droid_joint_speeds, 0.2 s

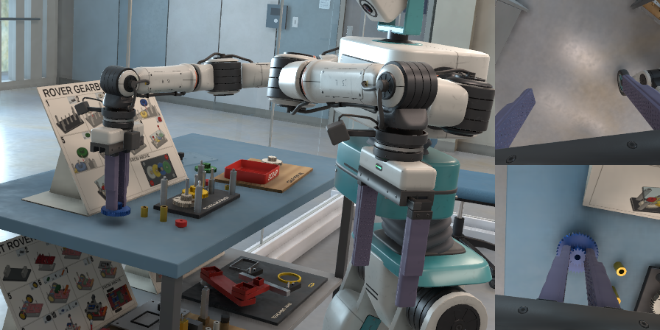R joints 83 15 -82 51 -98 91 -105, 606 -144 896, -1 0 -100, -64 -77 0, 21. L joints 94 -7 82 109 83 96 77, 314 516 994, 0 0 -100, 0 -100 0, 128. Torso joints 366. Base. Camera 756 1340 1351, -27 -93 -23, -96 26 8

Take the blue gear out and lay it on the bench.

[-0.13, -0.01, -0.04, -0.03, -0.05, -0.15, -0.02, 1.00, 0.00, 0.00, 0.00, 0.00, 0.00, 0.00, 0.00, 0.00, 0.000, 0.000, 0.000, 0.00]
